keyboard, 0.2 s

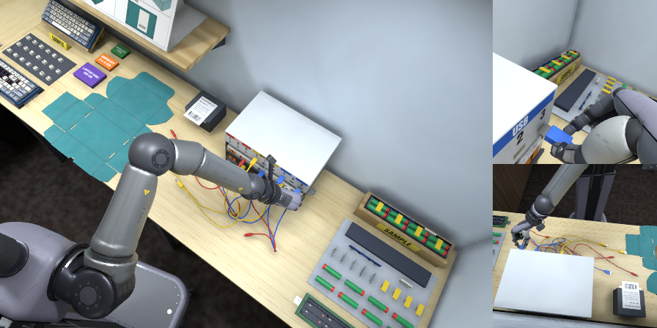R 199 939 375, 32 84 44, 84 -4 -54, 5, tips 14 27 105, 13 51 106, 6 38 53, -8 36 47. Base. Camera 1130, 5 89 45, 100 -5 0

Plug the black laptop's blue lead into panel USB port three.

> d1 w1 x5
